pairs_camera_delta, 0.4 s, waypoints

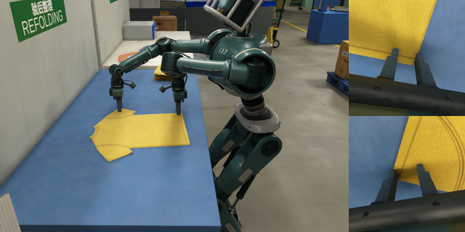R -297 -45 1614, 1 90 44, 9 44 -89, 36. L 20 -25 1562, 1 90 43, -9 -43 90, 30. Base. Camera 1477, -1 -90 -43

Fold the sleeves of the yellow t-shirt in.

R: position x=+0 y=+4 z=+2 rotation rx=+0.0 ry=+0.0 rz=+0.3 | L: position x=+0 y=+3 z=+1 rotation rx=+0.1 ry=-0.8 rz=-0.5 | base forward=-1 left=+0 turn_left=+0.0
